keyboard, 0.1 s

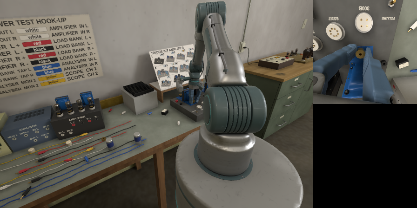R 212 533 964, -6 100 -1, -96 -6 -26, 22. Base. Camera 589, -3 49 87, 100 7 0

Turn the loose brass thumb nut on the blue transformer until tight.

> w2 e11 x10
